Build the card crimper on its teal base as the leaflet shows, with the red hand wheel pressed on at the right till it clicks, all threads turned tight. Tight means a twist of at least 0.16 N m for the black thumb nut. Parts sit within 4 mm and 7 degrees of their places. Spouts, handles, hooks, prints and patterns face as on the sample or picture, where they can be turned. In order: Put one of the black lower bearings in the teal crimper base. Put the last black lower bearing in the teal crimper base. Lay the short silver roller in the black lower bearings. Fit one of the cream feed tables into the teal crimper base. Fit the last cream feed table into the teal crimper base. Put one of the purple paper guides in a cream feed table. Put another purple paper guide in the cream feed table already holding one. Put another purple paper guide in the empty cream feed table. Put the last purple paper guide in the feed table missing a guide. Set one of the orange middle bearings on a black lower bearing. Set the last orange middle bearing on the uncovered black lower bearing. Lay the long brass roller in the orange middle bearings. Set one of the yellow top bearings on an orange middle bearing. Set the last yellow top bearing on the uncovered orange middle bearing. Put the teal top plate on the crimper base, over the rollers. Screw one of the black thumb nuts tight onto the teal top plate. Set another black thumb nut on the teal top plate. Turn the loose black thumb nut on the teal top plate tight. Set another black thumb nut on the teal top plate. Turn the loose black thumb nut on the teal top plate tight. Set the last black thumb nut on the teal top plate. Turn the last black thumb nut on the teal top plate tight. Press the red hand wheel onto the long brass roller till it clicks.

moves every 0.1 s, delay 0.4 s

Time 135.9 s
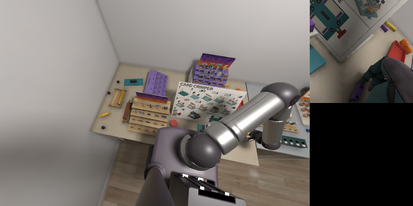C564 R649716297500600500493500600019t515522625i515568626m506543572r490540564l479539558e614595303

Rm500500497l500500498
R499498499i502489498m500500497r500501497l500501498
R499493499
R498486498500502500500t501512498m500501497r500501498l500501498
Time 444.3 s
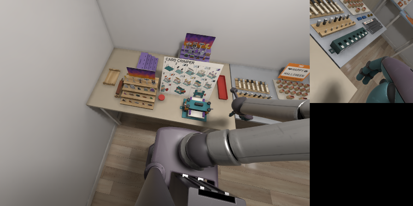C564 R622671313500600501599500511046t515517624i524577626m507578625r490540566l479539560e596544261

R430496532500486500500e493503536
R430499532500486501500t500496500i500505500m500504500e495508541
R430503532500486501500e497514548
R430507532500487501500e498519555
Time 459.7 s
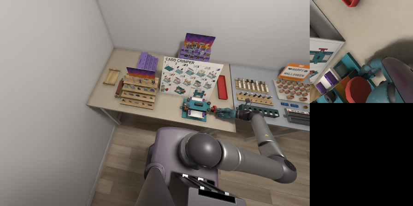C564 R611701333402500519507594533070t515505625i524590626m507590625r490541559l478540554e623636240

R527483494
R523469495r500499501
R515459497r500499501
R507456498
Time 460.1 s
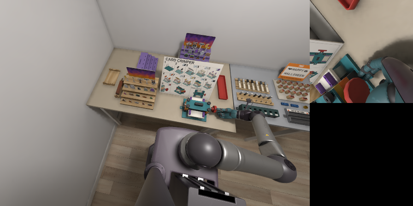C564 R613701332402500519507594533065t515506625i524586626m507587625r490542563l479539558e624636241

R502462498
R500472499
R499483499
hold
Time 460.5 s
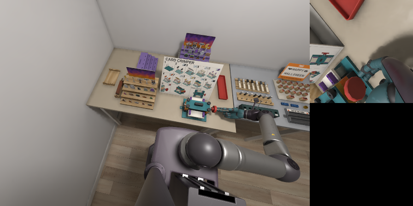C564 R621694331402500519507594533065t515507625i524586626m507587625r490541565l478539559e624632241

hold
hold
hold
hold
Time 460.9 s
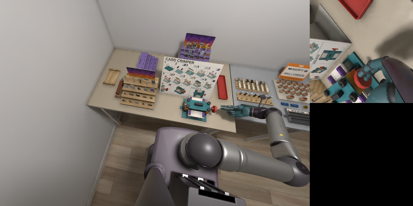C564 R622684330402501519507594533065t515507625i524586626m507587625r490541566l478539560e625627239

hold
hold
R500500499
hold
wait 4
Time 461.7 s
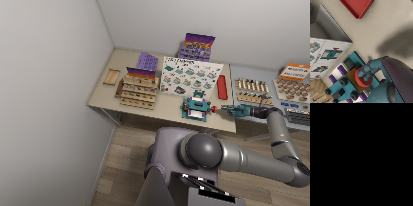C564 R622683330402500519507594533065t515507625i524586626m507587625r490541566l478539560e625626238

hold
hold
hold
hold
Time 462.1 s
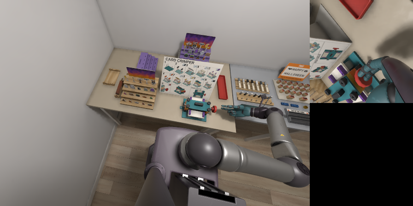C564 R622683330402500519507594533065t515507625i524586626m507587625r490541566l478539560e625627239

hold
hold
hold
hold
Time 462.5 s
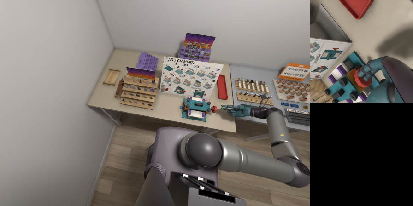C564 R622683330402500519507594533065t515507625i524586626m507587625r490541566l478539560e625627239

done
